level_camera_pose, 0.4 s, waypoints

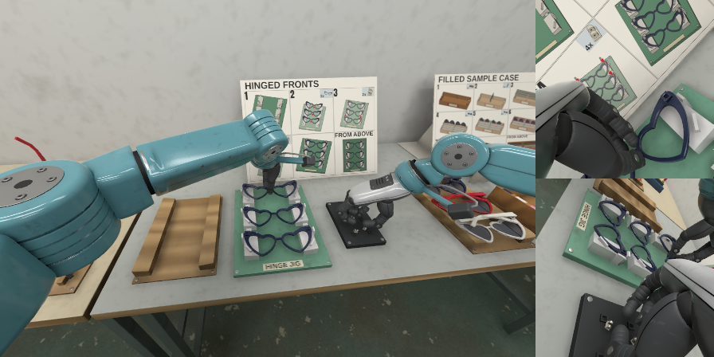R 204 363 313, 0 100 0, -95 0 31, 4, tips 18 33 106, 18 61 108, 6 44 75. L 6 350 434, 0 100 0, 1 0 -100, 6, tips 16 -35 124, 21 -54 124, 4 -57 125. Base. Camera 393, 0 60 80, 100 0 0
R551591328500600500405500531004t500500500i500500500m500500500 L502587359500600500501500400006t500500500i500500500m500500500 B500500500

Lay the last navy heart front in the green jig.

R551590328500600500405500531004t500500499 L502589359500600499503499400000t500487496i499506497m500506497
